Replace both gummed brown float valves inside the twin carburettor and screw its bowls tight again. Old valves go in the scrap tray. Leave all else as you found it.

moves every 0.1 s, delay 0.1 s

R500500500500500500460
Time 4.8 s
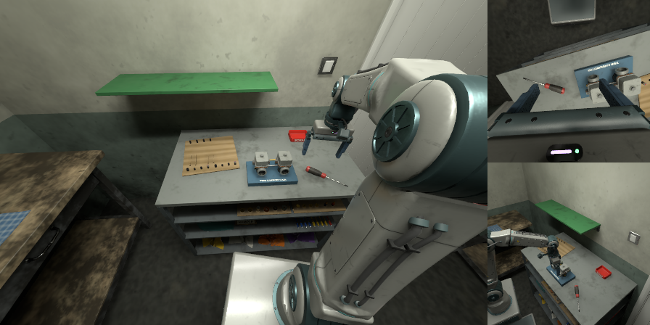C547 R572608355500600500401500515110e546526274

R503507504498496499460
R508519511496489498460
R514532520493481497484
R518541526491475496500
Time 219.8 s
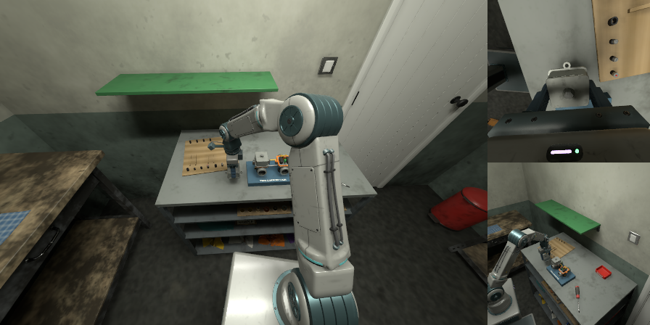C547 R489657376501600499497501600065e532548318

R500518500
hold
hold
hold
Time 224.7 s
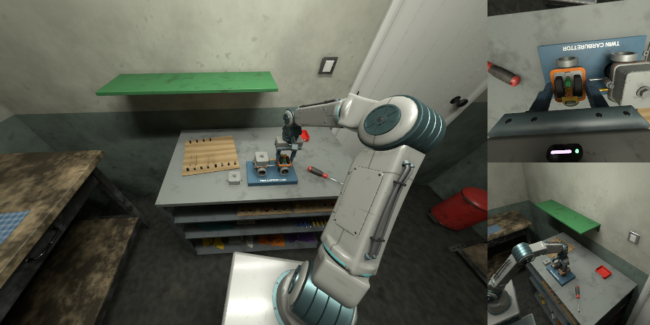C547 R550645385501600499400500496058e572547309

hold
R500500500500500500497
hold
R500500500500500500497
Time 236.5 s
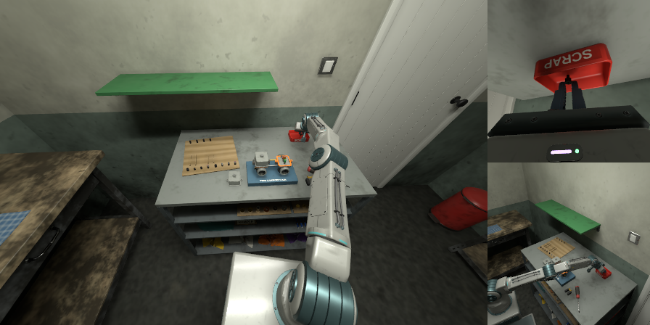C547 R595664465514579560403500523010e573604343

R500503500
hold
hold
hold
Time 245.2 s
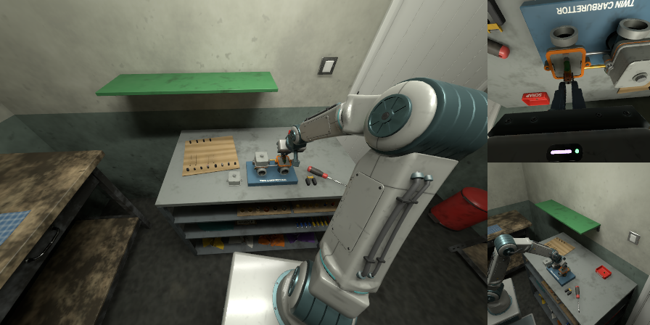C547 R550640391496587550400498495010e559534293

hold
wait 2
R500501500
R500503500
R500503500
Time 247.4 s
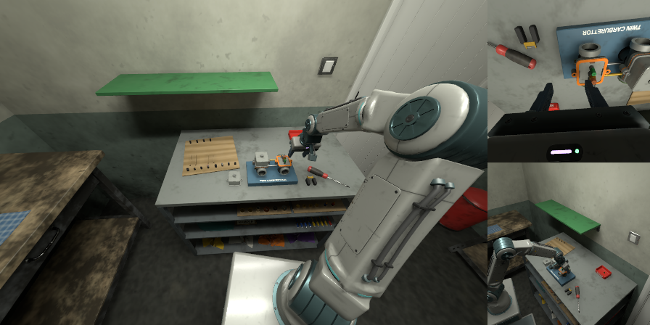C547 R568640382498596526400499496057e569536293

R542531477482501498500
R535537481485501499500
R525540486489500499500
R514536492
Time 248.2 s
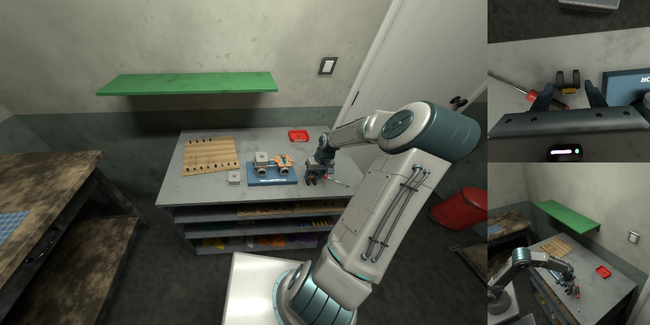C547 R586664371500600499400500496057e580548305

hold
R500504500
R500509499500501500500
R500514499
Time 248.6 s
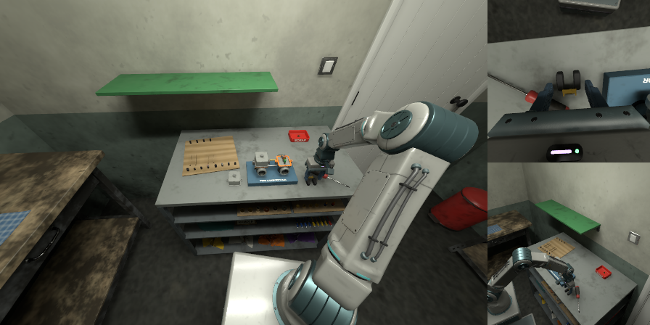C547 R586665371500600500400500496057e580548305

R499515500
R500510501
R500504500
hold
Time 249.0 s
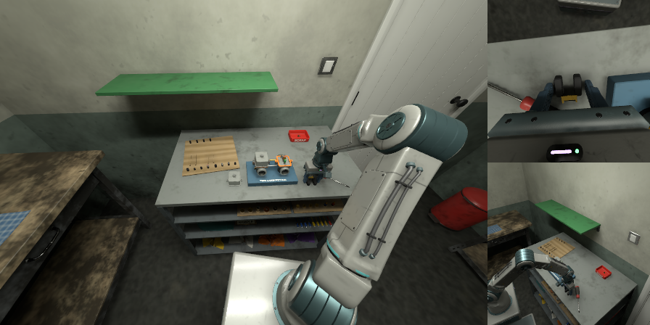C547 R586670371500600500400500497057e581551308

R500499500500500500497
hold
R500500500500500500497
hold
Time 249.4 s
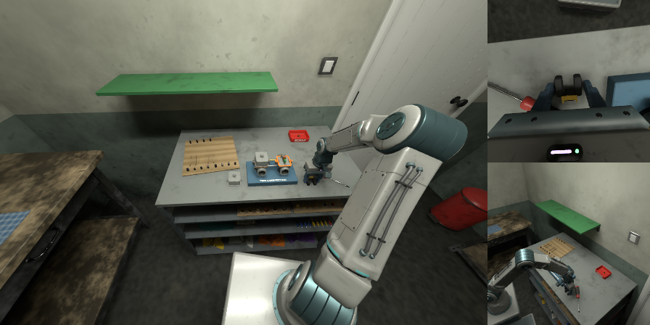C547 R586670371500600500400500497051e581551308

R500500500500500500497
hold
R500500500500500500497
hold
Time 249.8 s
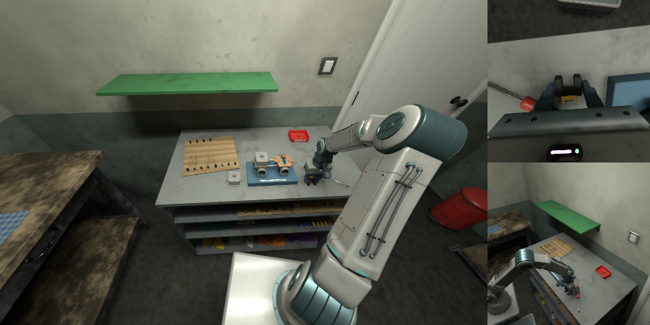C547 R586670371500600500400500497046e581551308

R500500499500500500497
hold
hold
hold
R500495500
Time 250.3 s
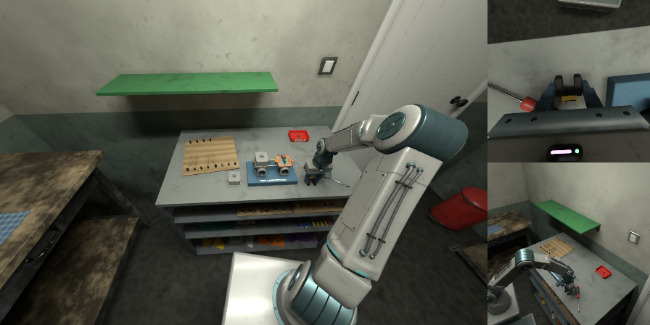C547 R586670371500600500400500497046e581550308

R500489500
R500479501
R500469501
R498456501
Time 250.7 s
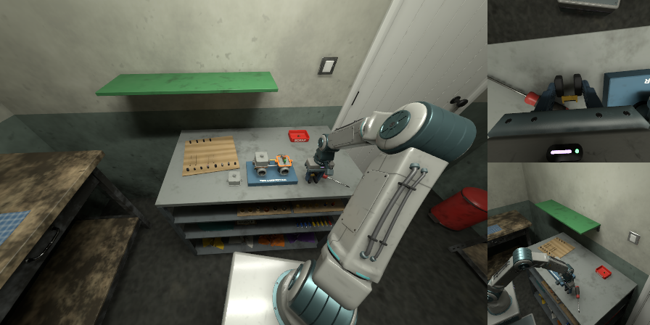C547 R586662371500600500400500497046e579547304

R492447502
R478450508
R463459514
R452470518
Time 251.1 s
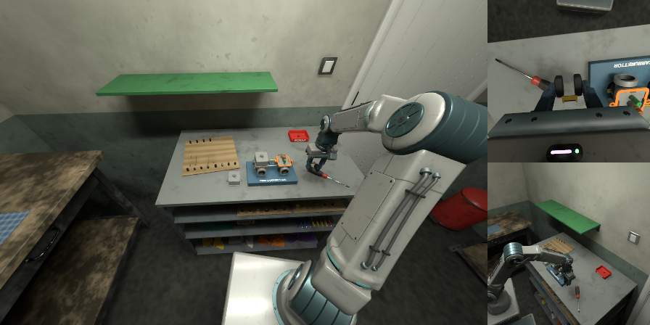C547 R580644374500600500400500497046e573541299

R447477519500499500500
R446481520e484502512
R450486519
R465500513
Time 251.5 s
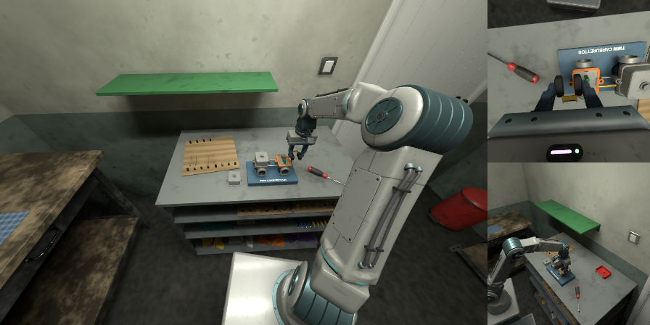C547 R556633383500600500400500496046e564540302

R480512507
R493512503
hold
hold
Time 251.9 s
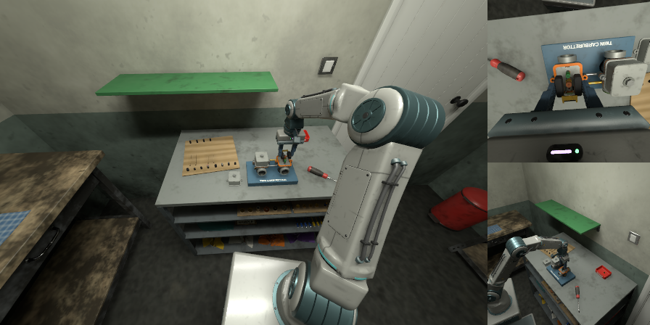C547 R550637385500600499400500496046e562541306

hold
R500505501
R500509501499499500500
R500513500
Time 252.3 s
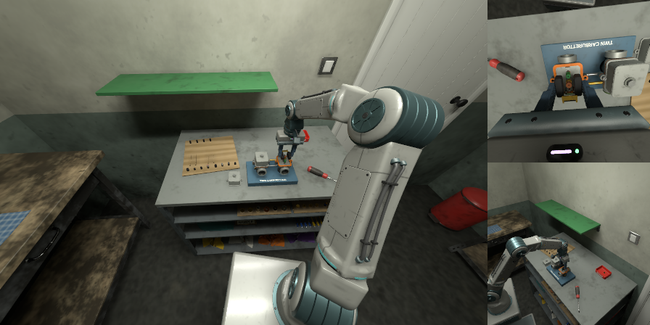C547 R550638385500600500400500496046e562541306

R500513500
R500511500
R500508500
R500507500
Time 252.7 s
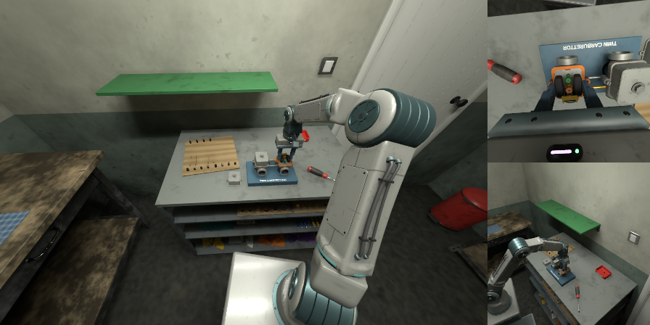C547 R550643385500600499400500495046e563543308

R500507499
hold
hold
R500500500
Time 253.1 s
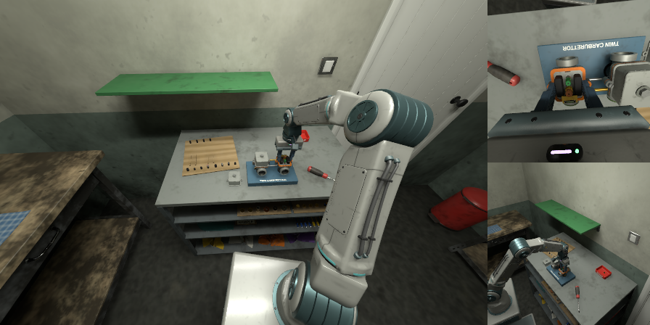C547 R550645385500600499400500495046e563544309

hold
R500500500500500500512
hold
hold
hold
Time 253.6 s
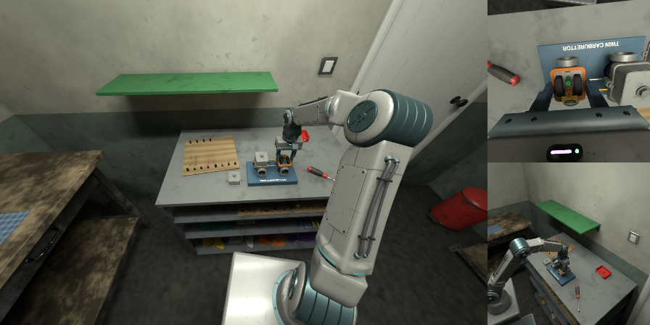C547 R550645385500600499400500495058e563544309

R500498500
R500488500
R500478500
R500478500
R499482500500501500500
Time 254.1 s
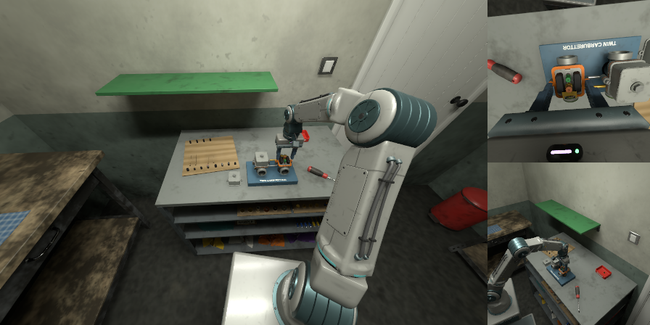C547 R550641385500600499400500495058e562543308

R493482499500506500500
R483480497500512500522
R465487494500525500500
R451496492500536500500
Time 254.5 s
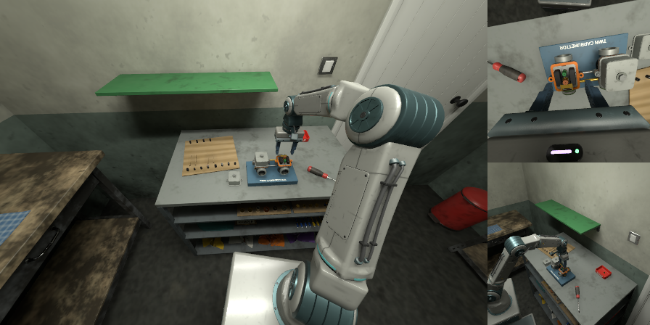C547 R547632385500600499400500504067e559540305

R443501491500542500500
R442502491500543500500
R442502490500543500500e473500501
R442502490500543500500e474501502
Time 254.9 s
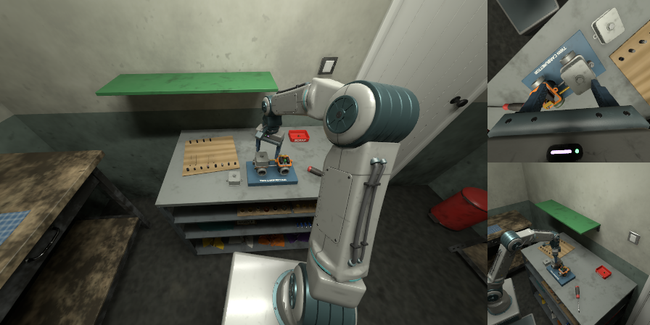C547 R524632381500600499419500558080e547538304

R444503491500543500500
R446506491500543500500
R454515492500538500500
R463526494500530500500
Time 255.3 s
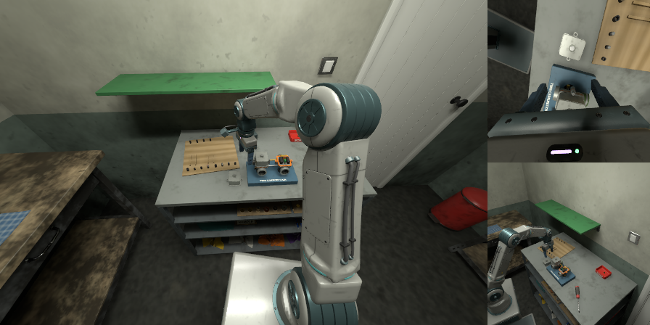C547 R500633378500600499469501595080e535538305

R477543497500517500500
R488554499
R496551499
R500538499
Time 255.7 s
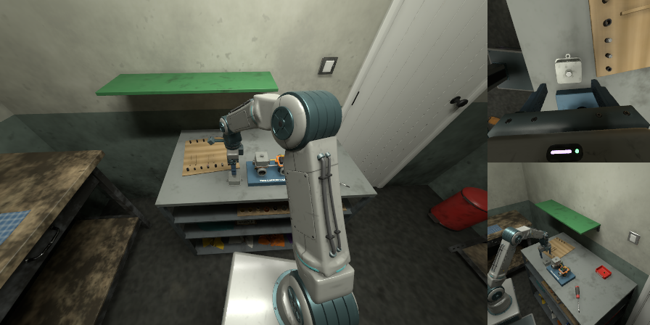C547 R489650376501600499497501600080e527544312

R501520500
hold
R500500500
hold
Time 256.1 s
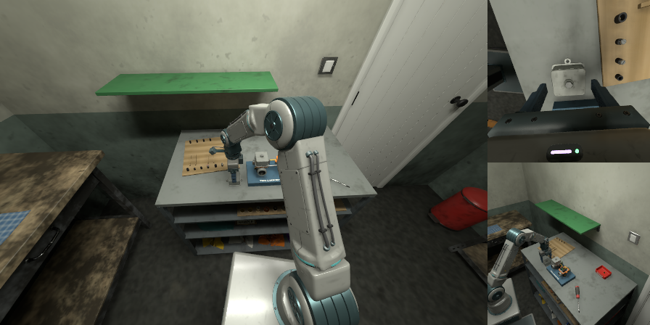C547 R489661376501600499496501600080e525548316

R500500500
R500505500500502500500
R500511500
R500515500
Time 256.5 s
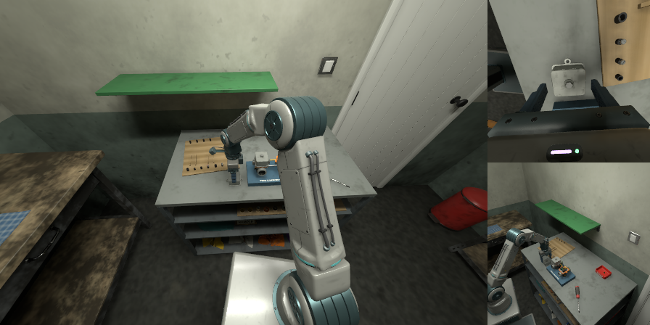C547 R489662376501600500498500600080e524549317

R501515500500501501500
R501514500
R501512500500500500500
R500507500
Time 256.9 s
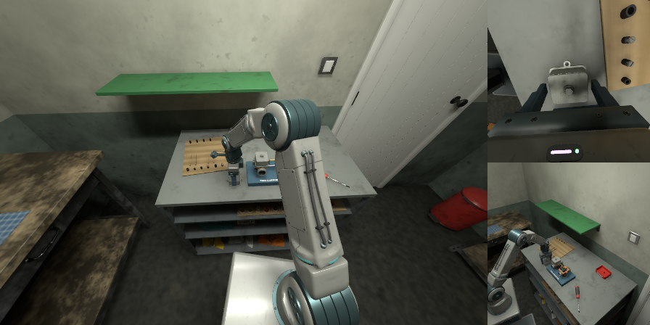C547 R489667376500600499499501600080e524551319

R500502500
hold
R500500500500500500460
R500500500500500500460
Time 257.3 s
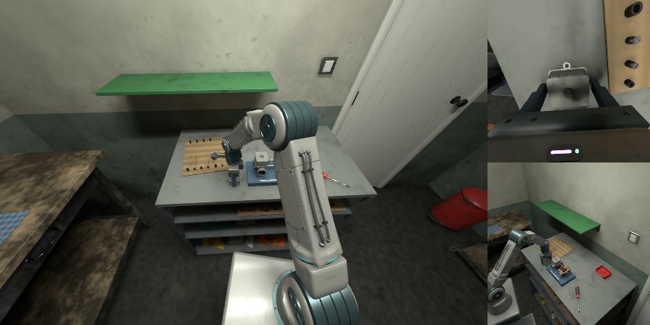C547 R489669376500600499498501600069e523552320

R500499500500500500460
R500499500500500500490
R500500500500500500490
R500500500500500500490
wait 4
R501495500
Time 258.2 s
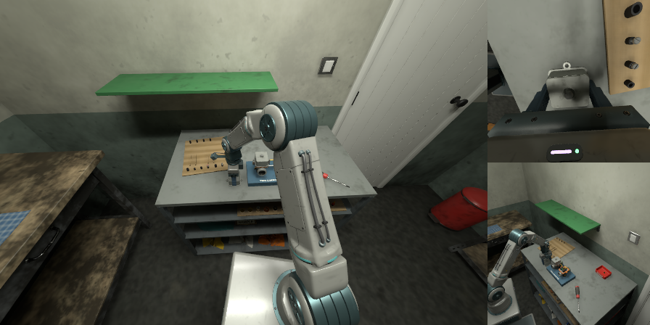C547 R489669376500600499498501600065e523552320

R501488500
R500476500e507490491
R500465500e509486486
R500451500e509481480
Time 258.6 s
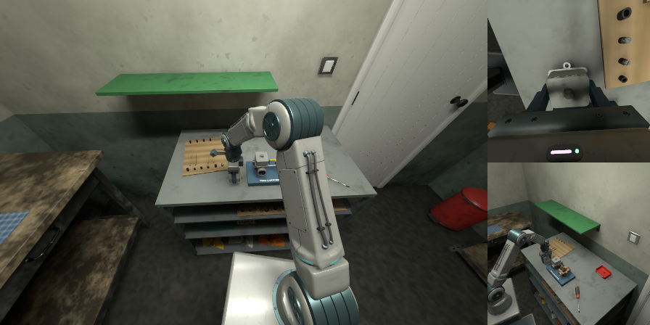C547 R489660376500600500498500600065e525548316

R501441500e509479476
R509438501e512479476
R522443504e515482478
R540459507e520487483
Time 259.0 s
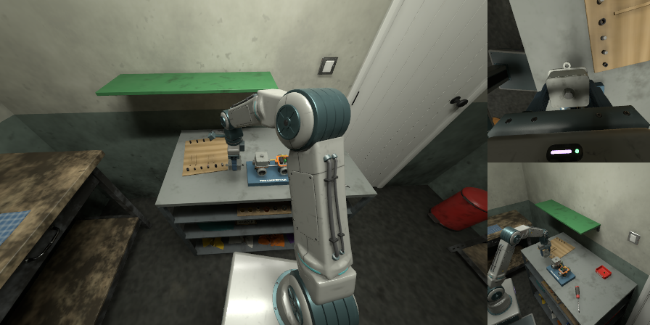C547 R494635377500600500498500600065e530539306

R554477509500499500500
R562489511
R564494511
R565496511500499500500
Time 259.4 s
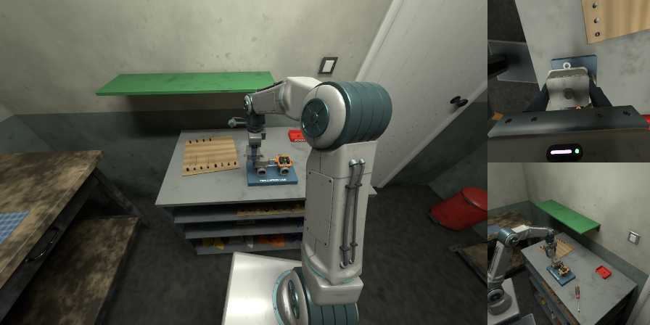C547 R515628380500600500498500600065e538537302

R564497511
R563498511
R559502510
R541513507500499499500
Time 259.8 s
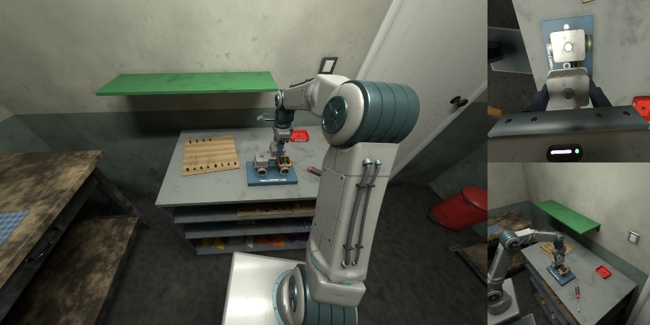C547 R545628385499600500497500600065e548537303

R520521504
R505516501
R501506500
hold
